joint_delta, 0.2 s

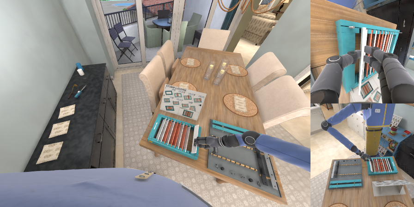R joints 63 61 -105 113 -32 3 41, 534 -185 112, -3 62 -78, 1 78 62, 1, tips 0 -12 176, 15 12 178, -15 11 178. Torso joints 928. Base. Camera 129 19 975, 61 23 -76, 35 -94 -1

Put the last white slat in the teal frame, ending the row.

R496501501496506509495499t500520490i500484493m500484493 B500500500
